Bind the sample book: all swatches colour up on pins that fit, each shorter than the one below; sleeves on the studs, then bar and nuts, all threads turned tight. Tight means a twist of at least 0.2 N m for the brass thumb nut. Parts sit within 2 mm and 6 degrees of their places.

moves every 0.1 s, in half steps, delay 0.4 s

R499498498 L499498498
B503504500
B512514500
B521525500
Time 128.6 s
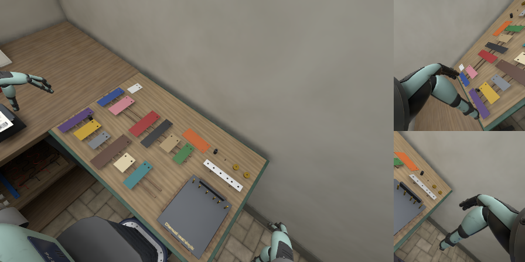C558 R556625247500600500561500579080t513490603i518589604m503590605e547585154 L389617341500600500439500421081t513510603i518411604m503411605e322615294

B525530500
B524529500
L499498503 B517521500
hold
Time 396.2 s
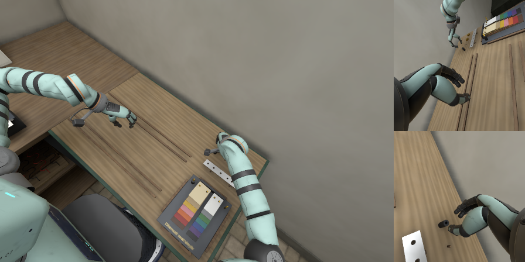C558 R543669335500600499513501599027t513520604i520559606m505559605e553622239 L450645341501600500401501485025t513479604i520442605m505442605e355614350

hold
hold
hold
hold
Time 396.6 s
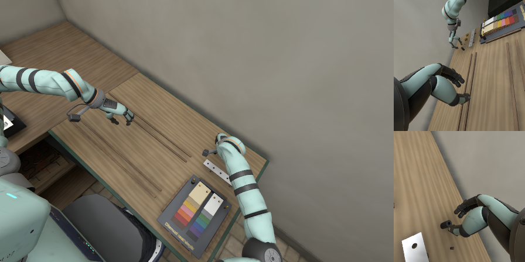C558 R543671335500600500513500599027t513520604i520559606m505559605e553623239 L447645342500600500401500487025t513479604i520442605m505442605e352612348

L500498496
R500496496 L502498495
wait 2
R500508496
R501518493
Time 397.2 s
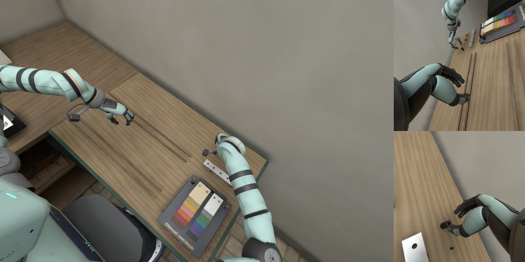C558 R543671335500600500513500599027t513520604i520559606m505559605e553623239 L447645342500600500401500488025t513479604i520442605m505442605e352612348

R501522493
R500522496
R499520496
R499518498t500503500i500496500m500498500
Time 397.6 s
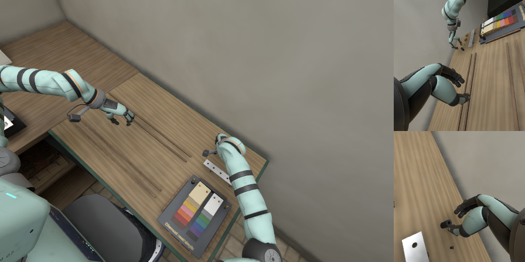C558 R543672335500600500513500599027t513520604i520559606m505559605e553624239 L448645342500600500401500488025t513479604i520442605m505442605e352612349

R499510498t500505500i500494500m500496500
Ri500494500m500496500
Rt500504500i500494500m500495500
Rt500504500i500494500m500495500
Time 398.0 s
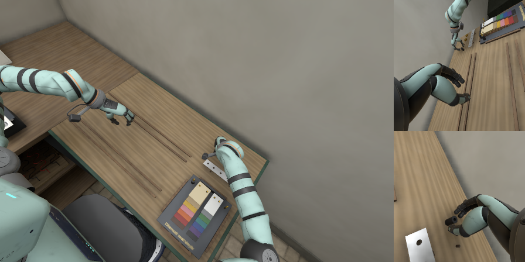C558 R543678334500600500513500599027t513520604i520559606m505559605e553627238 L448645342500600500401500488025t513479604i520442605m505442605e352612349

Ri500494499
Rt500504500i500493499m500495500
Rt500499500i500499499m500495500
Rm500495500
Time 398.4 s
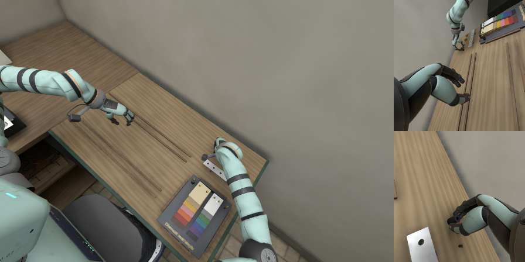C558 R543679334500600500513500599017t513524604i520553606m505555605e552628238 L448645342500600500401500488025t513479604i520442605m505442605e352612349

Rm500495500
R501490497m500495500
R501482497t501506499i499498500m500499499
R499472496t501511497i499496499m500498498
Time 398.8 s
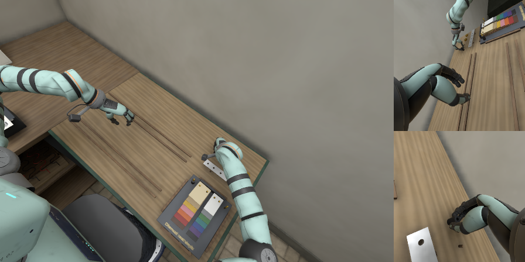C558 R543679334500600500513500599010t512526605i521549606m505549605e552627238 L448645342500600500401500488025t513479604i520442605m505442605e352612349

R498460494t501514496i499495498m500498497
R500448478500504500500t500511497i499495498m500496498
R502442458498510501500i499494498
R506452431498518501500t501510497m499494497
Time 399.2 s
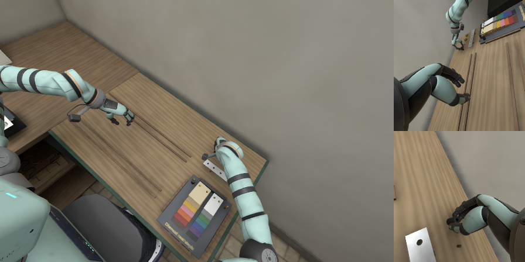C558 R544678334500600500513500599010t513524605i520549605m505546606e553627238 L448645342500600500401500488025t513479604i520442605m505442605e352612349

R508466406501524502500t501512497i498493498
R507474396501526502500t502513496i498493498m499493497
R509478393498526501500t502514496
R509478393498526501500i498492497
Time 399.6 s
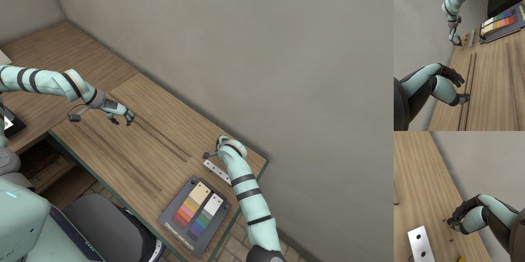C558 R544668330500600500517500599008t512528604i520549605m506547605e555621234 L448645342500600500401500488025t513479604i520442605m505442605e352612349

R507478394498528501500
R508476396498528501500
R508478397498526501500
R506482409498522501500
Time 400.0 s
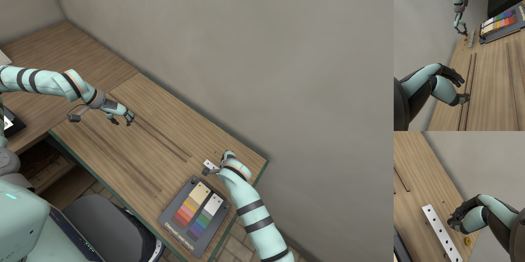C558 R546662309500600501535499594007t513528604i520549605m505546605e559614215 L448645342500600500401500488025t513479604i520442605m505442605e352612349

R504488425498518501500
R503502454498512501500
R502514478498506501500
R501512491t500511496i499493497m500495497
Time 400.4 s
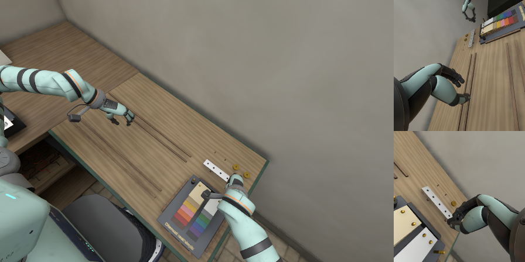C558 R548657286500600501553499585007t513528604i520549605m505546605e557604195 L448645342500600500401500488025t513479604i520442605m505442605e352612349

Rt500509497i499494498m500496498
R497498497498500501500
hold
hold
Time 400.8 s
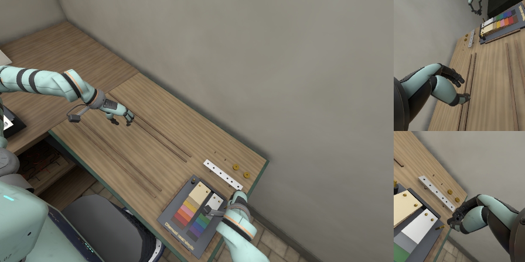C558 R549658275500600501561500579007t513528604i520549605m505546605e554600186 L448645342500600500401500488025t513479604i520442605m505442605e352612349

hold
hold
hold
hold
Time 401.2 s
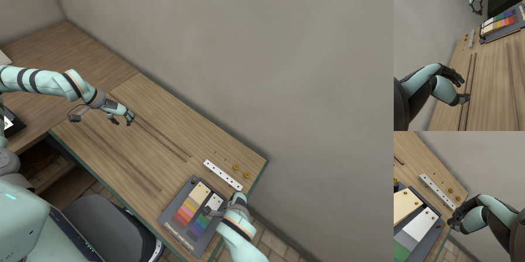C558 R548659275500600499561501579008t512527604i520549605m505546605e554600185 L448645342500600500401500488025t513479604i520442605m505442605e352612349

R500498500
hold
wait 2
R499508498502500499500
R499520498501500497500
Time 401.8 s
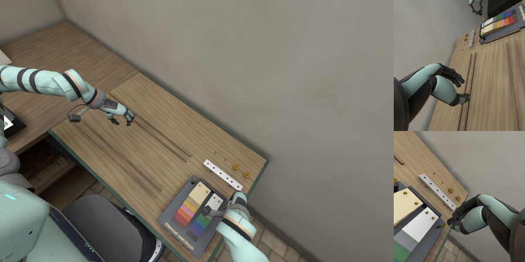C558 R549659275500600499561501579008t512527604i520549605m505546605e554600186 L448645342500600500401500488025t513479604i520442605m505442605e352612349

R499522498
R501518497499500498500
R501514497
R499512498
hold
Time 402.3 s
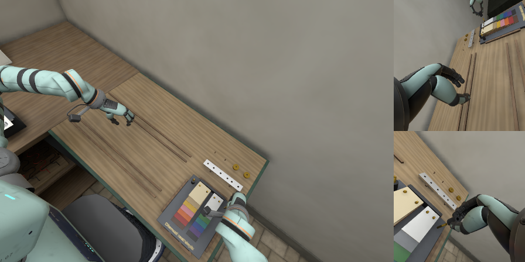C558 R549661275501600500561500579008t512527604i520549605m505546605e554601186 L448645342500600500401500488025t513479604i520442605m505442605e352612349

hold
hold
R497506499501500497500
R497518499
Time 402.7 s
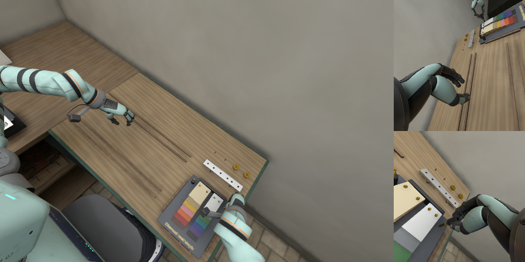C558 R549665275501600499561500579008t512527604i520549605m505546605e555603187 L448645342500600500401500488025t513479604i520442605m505442605e352612349

R499522498
R499524498501500497500
R497524499
R497528499501500497500t502512497
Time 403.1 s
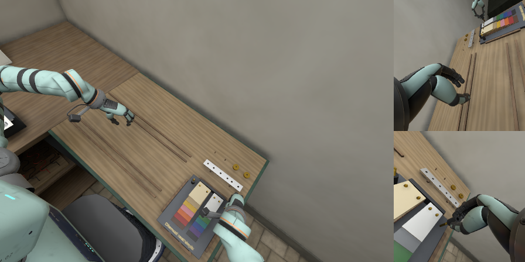C558 R549666275502600500561499579008t512527604i520549605m505546605e555604187 L448645342500600500401500488025t513479604i520442605m505442605e352612349

R500524500t502510497
R499518498t501508498i499496499m500497499
R499508498t500503500i500499500m500499500
Rt500499500i500501500m500501500
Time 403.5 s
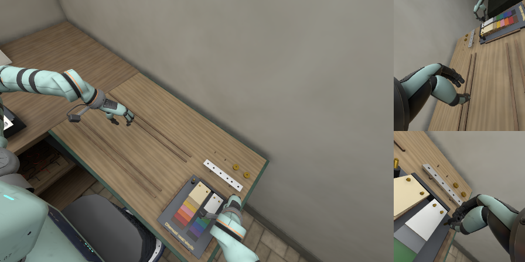C558 R549672275503600500561498579007t512527604i520548605m505546605e555608188 L448645342500600500401500488025t513479604i520442605m505442605e352612349

Rt500499500i500501500m500502500
R499498498t500498500i500502500m500502500
Rt500498500i500503500m500503500
Rt500495500i500507500m500507500
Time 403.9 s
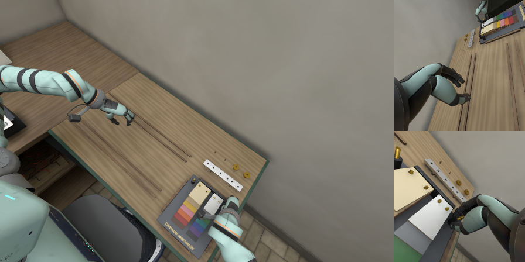C558 R549676275504600501561497579008t512526605i520548605m505546605e556610188 L448645342500600500401500488025t513479604i520442605m505442605e352612349

Rt501494500i500507500m500509500
Rt501497500i500506500m500508500
hold
R497496499
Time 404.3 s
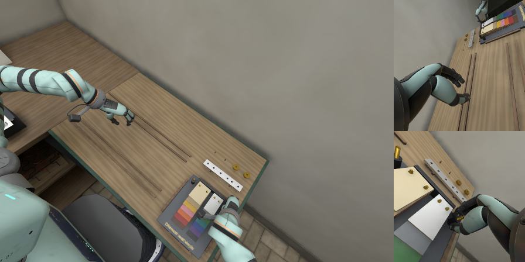C558 R549676275504600501561497579013t512524605i520550605m505549605e556610188 L448645342500600500401500488025t513479604i520442605m505442605e352612349

R497484499
R499470498
R500462500
R498462505t500499500i500502500m500502500
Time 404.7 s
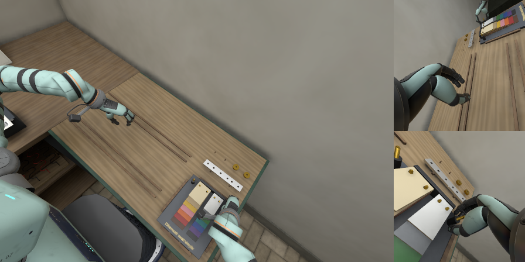C558 R549676275504600501561497579025t512520605i520558605m505557605e556610188 L448645342500600500401500488025t513479604i520442605m505442605e352612349

R500472522t500494500i500506500m500506500
R502484542e513510542
R501494566501500502500
R501500584500500504500
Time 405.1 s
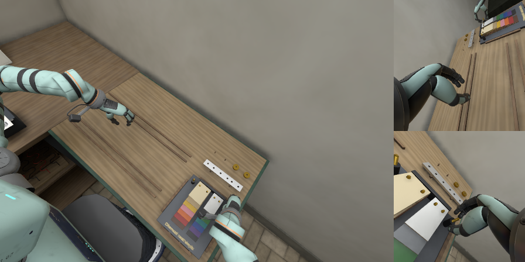C558 R549671275504600501561497579025t513520605i520558605m505558605e555608188 L448645342500600500401500488025t513479604i520442605m505442605e352612349

R502504590500500504500
R501504588500500504500
R499504574
R498506555
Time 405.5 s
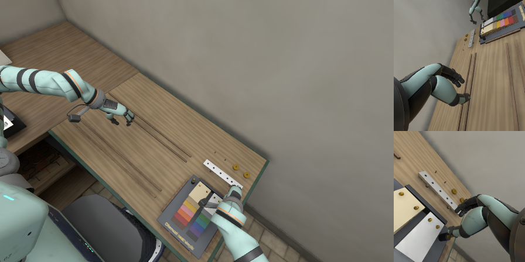C558 R549668285504600501561497579036t512515605i520564605m505564605e558609196 L448645342500600500401500488025t513479604i520442605m505442605e353612349

R500512532
R499518513
R499512503
hold
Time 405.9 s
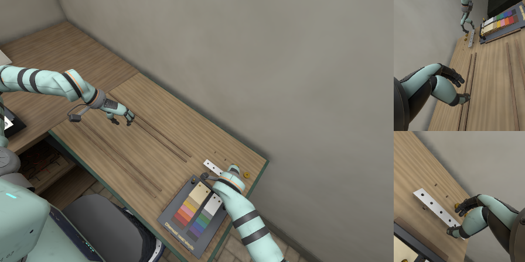C558 R550669303500600499561501579037t512514605i520564605m505564605e559616214 L448645342500600500401500488025t513479604i520442605m505442605e352612349

hold
hold
hold
R499508496501500502500
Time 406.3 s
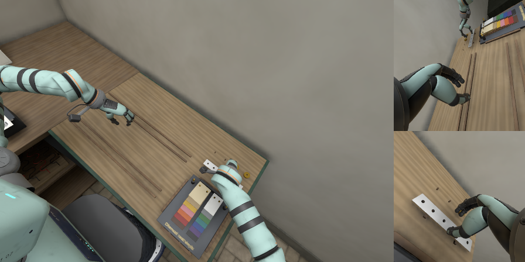C558 R550673308500600500561500579037t512514605i520564605m505564605e558620219 L448645342500600500401500488025t513479604i520442605m505442605e352612349

R498520494
R498522494
R499522496
R499522496
R497516499t500505500i500497500m500497500
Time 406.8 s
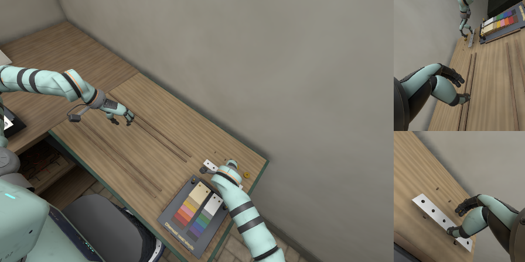C558 R550674308500600500561500579037t512514605i520564605m505564605e558620218 L448645342500600500401500488025t513479604i520442605m505442605e352612349

R497508499t500511500i500491500m500492500
Rt500513500i500488500m500488500
Rt500503499i500495500m500496500
Rt501506498i499499499m500499499
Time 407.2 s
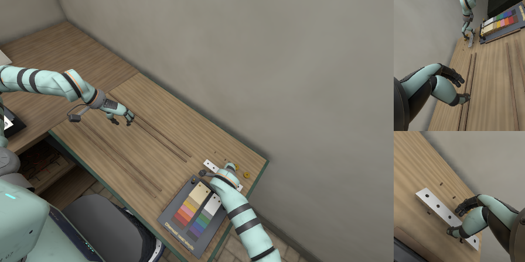C558 R550679307499600500561500579037t512514605i520564605m505564605e558623218 L448645342500600500401500488025t513479604i520442605m505442605e352612349

Rt502514495i499496498m500497497
Rt502521494i499493498m500494497
Rt502518494i499492497m500493497
R499490498t501518495i499490497m499491497
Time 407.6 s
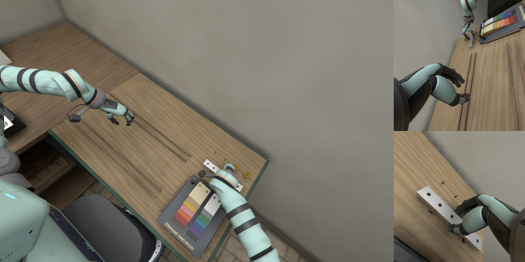C558 R549681308499600500561500579024t512520606i521557606m505557606e558624218 L448645342500600500401500488025t513479604i520442605m505442605e352612349

R499480498
R499466498
R496454495m500491497
R485438480
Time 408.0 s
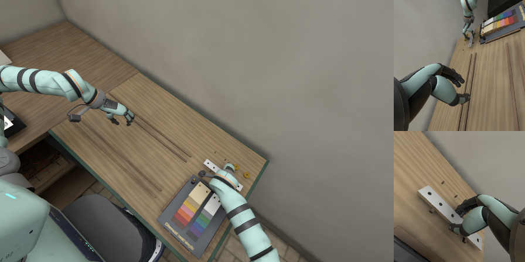C558 R549681308499600500561500579023t513523604i520559605m506559605e558624218 L448645342500600500401500488025t513479604i520442605m505442605e352612349

R472430462
R455440441498500501500e504452466
R443456428e501456461
R446468431
